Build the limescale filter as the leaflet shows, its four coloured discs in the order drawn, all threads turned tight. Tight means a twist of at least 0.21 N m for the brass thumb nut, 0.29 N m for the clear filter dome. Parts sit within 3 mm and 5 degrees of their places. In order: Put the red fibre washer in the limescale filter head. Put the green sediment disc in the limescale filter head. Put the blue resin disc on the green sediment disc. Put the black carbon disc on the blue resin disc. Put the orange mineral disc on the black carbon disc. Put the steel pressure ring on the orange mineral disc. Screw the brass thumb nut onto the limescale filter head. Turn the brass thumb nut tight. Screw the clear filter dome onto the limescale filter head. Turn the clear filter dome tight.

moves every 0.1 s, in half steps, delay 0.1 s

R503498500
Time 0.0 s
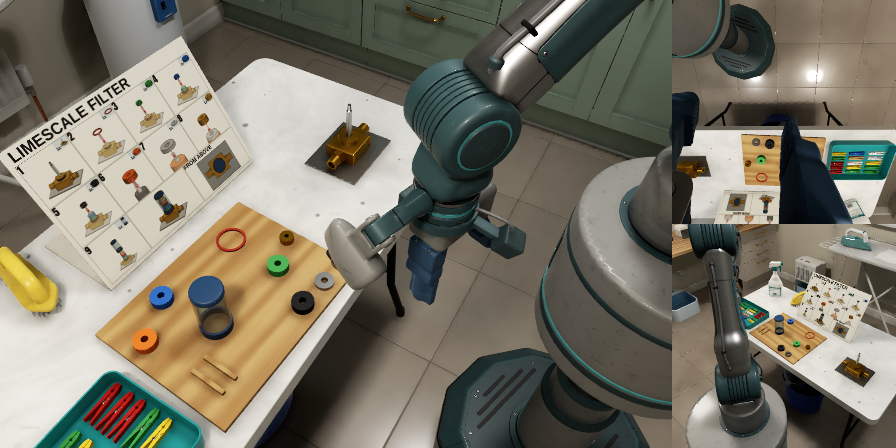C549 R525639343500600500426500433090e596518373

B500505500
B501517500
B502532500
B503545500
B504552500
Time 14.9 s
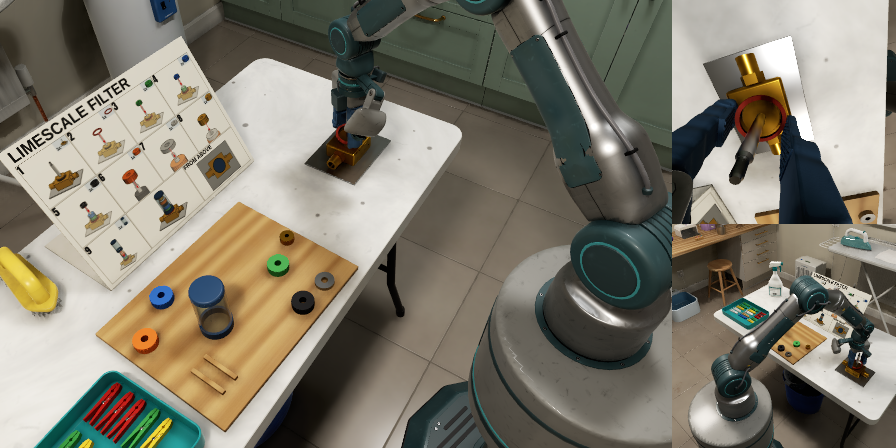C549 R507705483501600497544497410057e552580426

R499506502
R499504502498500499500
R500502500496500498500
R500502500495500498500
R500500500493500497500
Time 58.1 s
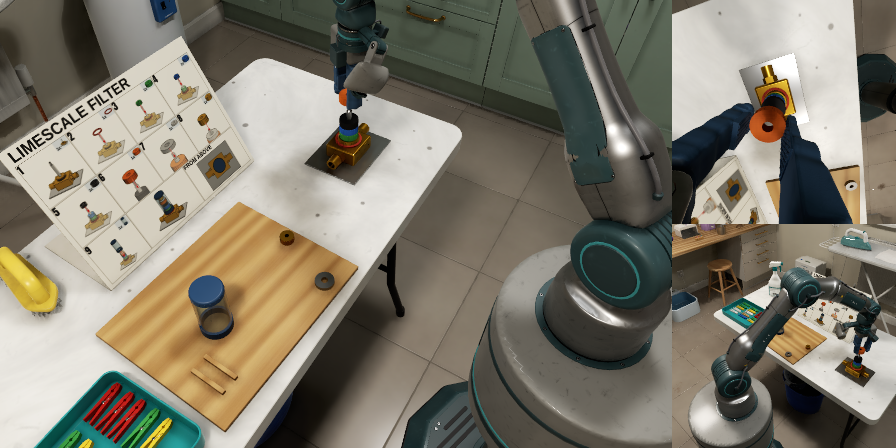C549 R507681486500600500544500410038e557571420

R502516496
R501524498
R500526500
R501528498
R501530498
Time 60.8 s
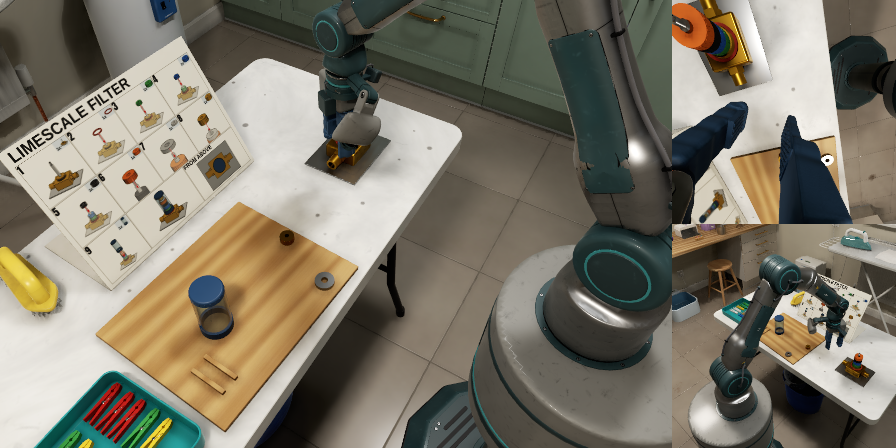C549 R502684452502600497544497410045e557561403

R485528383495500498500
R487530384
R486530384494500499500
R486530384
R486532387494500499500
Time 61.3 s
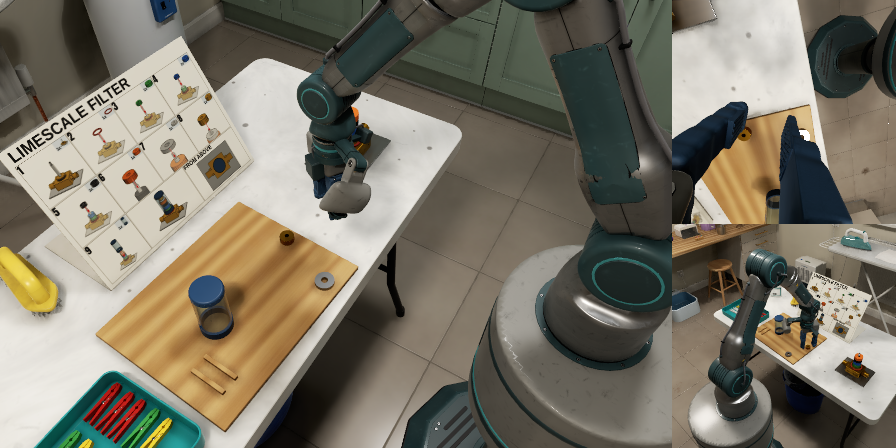C549 R498693417504600494544493411045e552558391

R487538394
R488544408496500500500
R492542438
R497534471
R501518492
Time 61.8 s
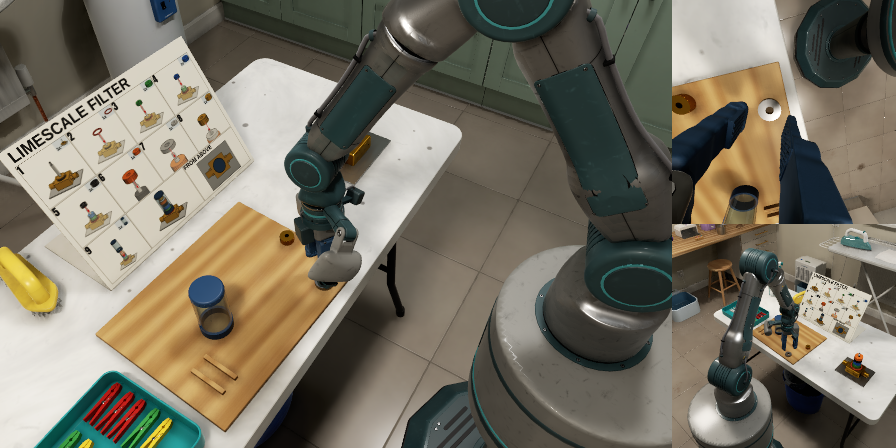C549 R495703395505600492544491411045e544561383

hold
R503498499498500499500
hold
hold
hold
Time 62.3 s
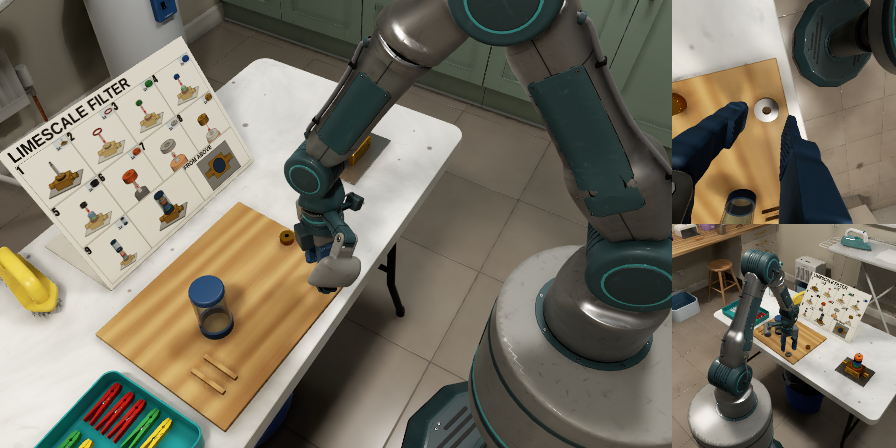C549 R495706393505599491544489411045e542563383

hold
R502496501
R503496503
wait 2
R503498499
hold
R502504501
R504516502
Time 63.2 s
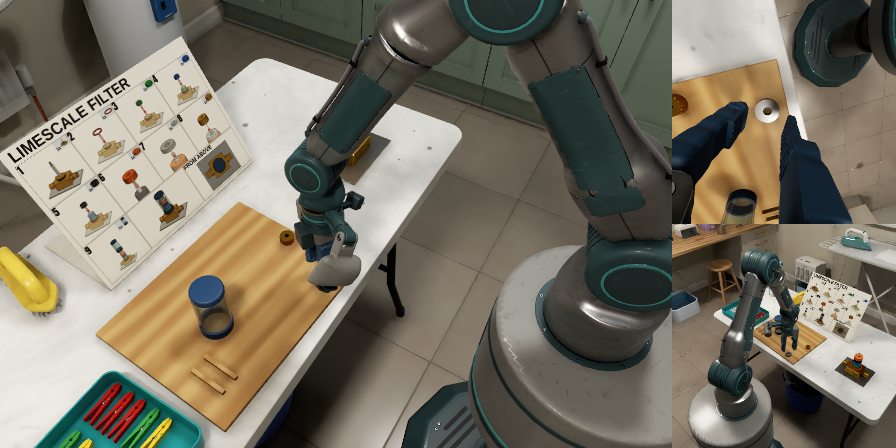C549 R495706394505599491544489411045e542562383

R504530502
R503538503
R503536503
R501524503
R501510503
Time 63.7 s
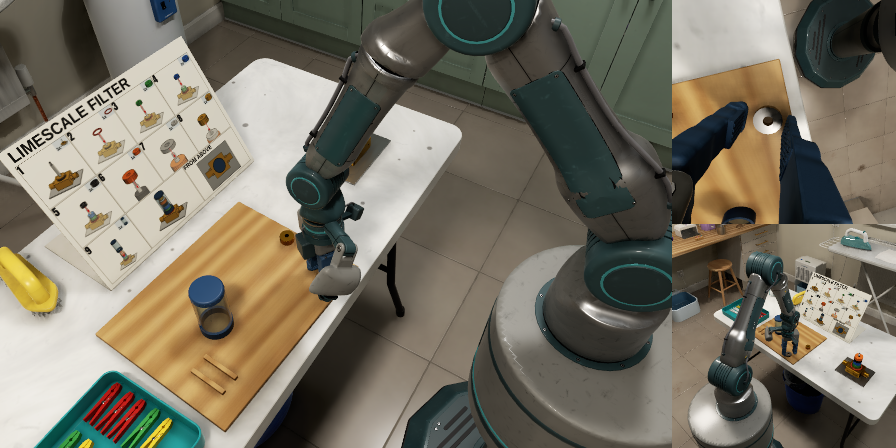C549 R495713394505599490544489411045e536567386

hold
hold
R503502499500500500486
hold
R503502499
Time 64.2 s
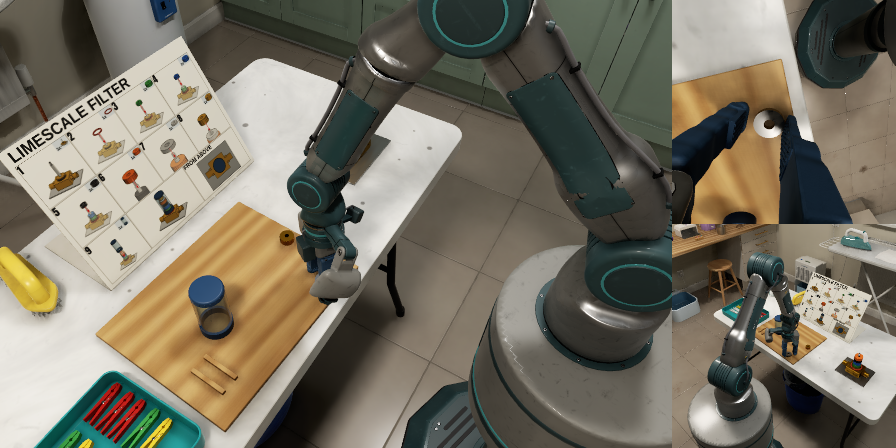C549 R495715395504600491544490411043e536568386

hold
hold
R503500499498500499492
hold
hold
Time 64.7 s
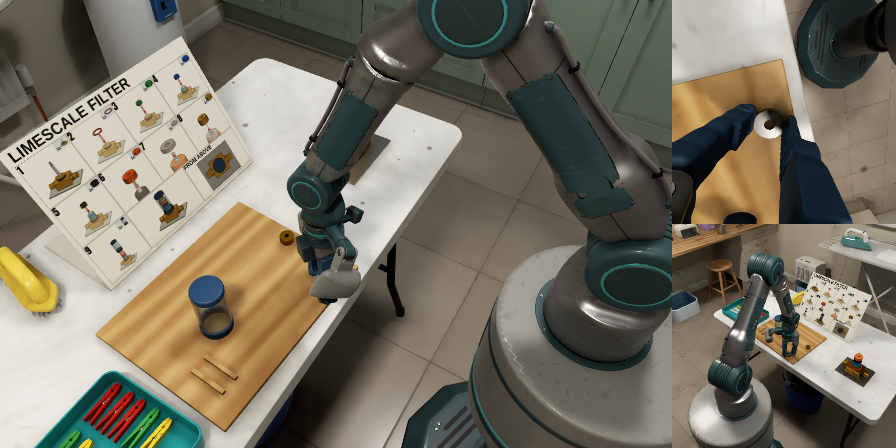C549 R495716395505599491544490411036e536568386

R503482499
R504460506
R508436538
R512424570
R516432598
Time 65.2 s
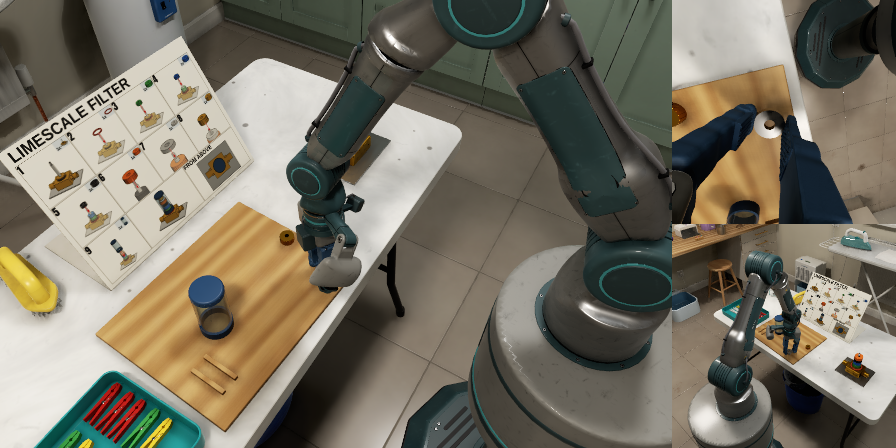C549 R495708398505599491544489411036e541564386

R516446613
R518456620
R519458622
R519458622
R517458622
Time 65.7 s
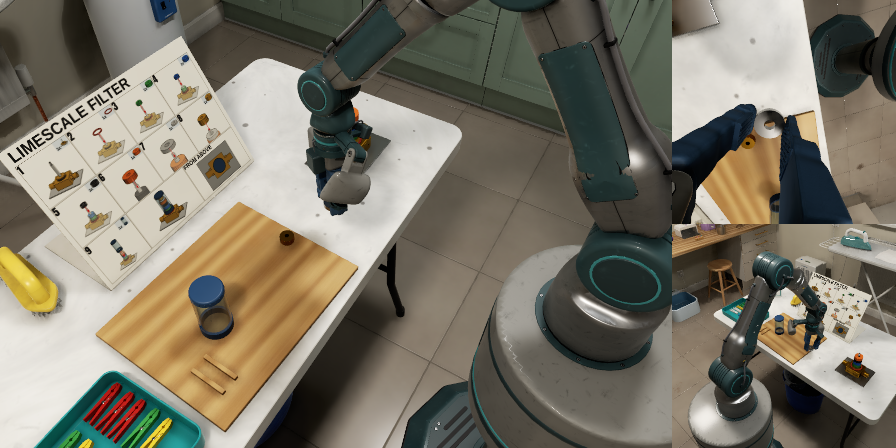C549 R499694428505599490544489411036e551561397

R518460620
R520460620502500501500
R519458622
R518460620
R517470617
